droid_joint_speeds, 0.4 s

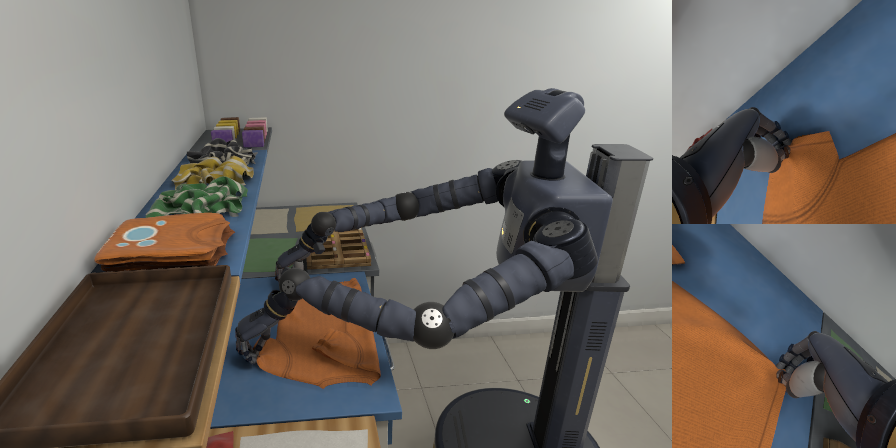R joints 70 11 -66 57 42 -63 35, 727 -45 814, 1 0 -100, 98 17 1, 0, tips 16 46 121, 21 58 125, 4 55 124, -12 54 122, -28 55 109. L joints 65 24 -50 55 35 -66 32, 757 263 817, 1 0 -100, -98 -17 -1, 0, tips 14 -48 121, 21 -58 126, 4 -51 123, -12 -50 122, -28 -51 109. Torso joints 595. Base. Camera 461 1144 1556, 10 -91 -41, -100 -9 -2

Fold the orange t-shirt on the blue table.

[-0.08, 0.17, 0.00, 0.38, -0.22, 0.06, 0.24, 1.00, 0.001, 0.003, 0.000, 0.000, 0.000, 0.000, 0.000, 0.000, 0.000, 0.000, -0.003, 0.000, 0.000, -0.003, 0.000, -0.09, 0.23, 0.04, 0.63, -0.15, -0.19, 0.25, 1.00, 0.000, 0.000, 0.000, 0.000, 0.000, 0.000, 0.001, 0.002, -0.001, 0.000, 0.000, 0.000, 0.000, 0.000, 0.000, 0.001, 0.000, 0.000, 0.000]
